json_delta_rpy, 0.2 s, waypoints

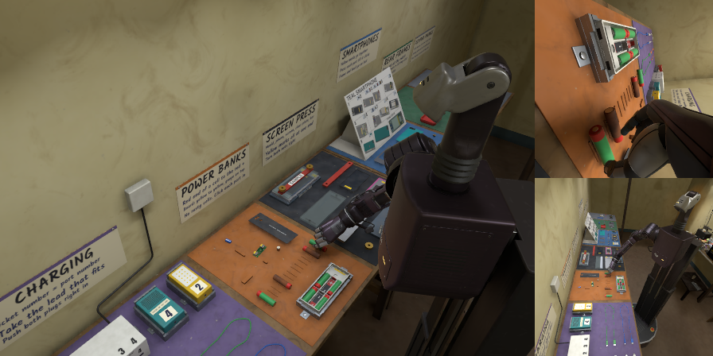R 224 -411 860, 52 -29 -80, 50 87 1, 24, tips 13 14 104, 13 64 105, 5 36 63, -9 34 55, -18 33 50. Base. Camera 276 568 1885, 10 -78 -62, -99 -15 2

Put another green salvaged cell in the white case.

{"arm": {"position": {"x": 0.7, "y": -2.4, "z": -0.2}, "rotation": {"roll": -0.3, "pitch": -0.1, "yaw": -0.1}, "thumb": {"thumb_x": 0.2, "thumb_y": 0.5, "thumb_z": 0.0}, "index": {"index_x": 0.0, "index_y": 0.1, "index_z": 0.0}, "middle": {"middle_x": -0.4, "middle_y": 0.1, "middle_z": -0.4}, "ring": {"ring_x": 0.0, "ring_y": 0.1, "ring_z": -0.4}, "little": {"little_x": 0.3, "little_y": -0.4, "little_z": -0.4}}}
